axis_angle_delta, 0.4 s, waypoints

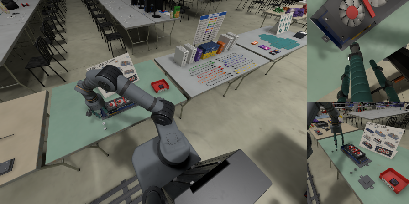R 529 285 98, 0 0 -100, 10 -100 0, 71. Base. Camera 5 134 799, 53 -27 -81, -46 -89 0

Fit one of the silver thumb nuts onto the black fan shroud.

position: -6.2 4.5 -2.0; rotation: -0.07 0.08 0.99 3.8; gripper: 2.8
